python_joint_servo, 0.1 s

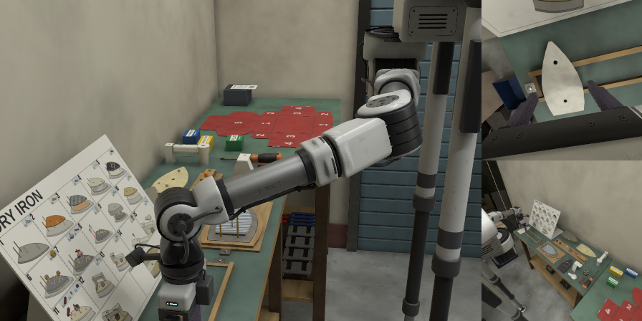R joints -89 91 107 67 82 75 23, 585 530 836, 1 0 -100, 0 -100 0, 96. Torso joints 669. Base. Camera 361 1178 1399, 18 -92 -36, -98 -18 -3
arm.servo_j([-1.562, 1.594, 1.864, 1.176, 1.429, 1.306, 0.408])
arm.gripper.move(0.096)
torso.move(0.669)
base.move(0.000, 0.000, 0.000)

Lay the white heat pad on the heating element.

arm.servo_j([-1.560, 1.580, 1.875, 1.176, 1.441, 1.289, 0.403])
